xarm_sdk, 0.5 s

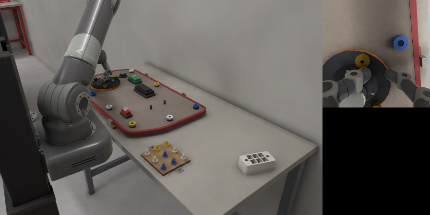R 332 576 939, 0 0 -100, -99 15 0, 24, tips 0 -22 174, 30 125 157, 0 26 178, -30 123 159. Base. Camera -55 -757 1516, 44 76 -48, 86 -51 -2
arm.set_servo_cartesian([332.2, 576.0, 938.7, 179.8, 0.0, -98.5])
arm.set_gripper_position(133)
arm.move_thumb(0.0, -21.6, 174.1)
arm.move_index(30.3, 124.5, 157.2)
arm.move_middle(0.0, 25.5, 178.4)
arm.move_ring(-30.3, 123.0, 158.6)
base.move(0.0, 0.0, 0.0)

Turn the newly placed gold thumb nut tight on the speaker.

arm.set_servo_cartesian([339.1, 541.5, 938.0, 179.9, 0.0, -98.5])
arm.set_gripper_position(191)
arm.move_thumb(0.0, -32.7, 177.1)
arm.move_index(30.3, 124.1, 158.0)
arm.move_middle(0.0, 25.4, 178.5)
arm.move_ring(-30.3, 125.0, 156.7)
base.move(0.1, 0.0, -0.1)
